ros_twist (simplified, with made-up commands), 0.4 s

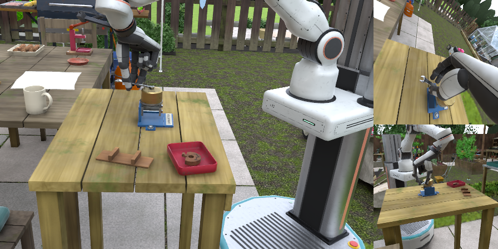R 633 -244 112, 0 0 -100, -83 -55 0, 19, tips 22 44 177, 34 85 178, 9 84 178, -14 61 80, -32 60 72. Base. Camera 1139 784 477, -53 -75 -40, -83 55 6

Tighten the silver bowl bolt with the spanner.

twist: {linear: {x: -0.024, y: -0.006, z: 0.000}, angular: {x: 0.00, y: 0.01, z: -0.31}}
gripper: {position: 0.004}
thumb: {thumb_x: -0.002, thumb_y: 0.002, thumb_z: 0.000}
index: {index_x: 0.000, index_y: 0.000, index_z: 0.000}
middle: {middle_x: 0.000, middle_y: 0.000, middle_z: 0.000}
ring: {ring_x: 0.000, ring_y: 0.000, ring_z: 0.000}
little: {little_x: 0.000, little_y: 0.000, little_z: 0.000}
cmd_vel: {linear: {x: 0.000, y: 0.000}, angular: {z: 0.000}}
